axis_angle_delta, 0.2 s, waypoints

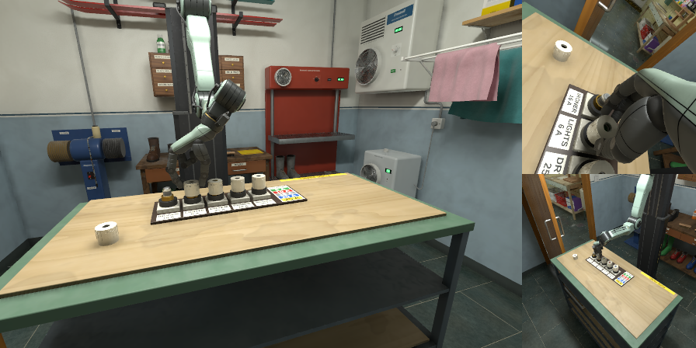R 535 -98 93, 1 0 -100, -27 -96 0, 38, tips 18 26 149, 31 84 150, 8 83 150, -13 52 67. Base. Camera 1236 -121 300, -91 31 -27, 32 95 -2

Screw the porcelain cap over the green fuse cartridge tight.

position: -0.1 0.0 -0.1; rotation: -0.01 0.04 1.00 11.6; gripper: 4.8; thumb: 0.1 -0.5 0.0; index: 0.0 0.6 0.0; middle: 0.0 0.7 0.0; ring: 0.0 -0.2 0.5
base: 0.0 0.0 0.0
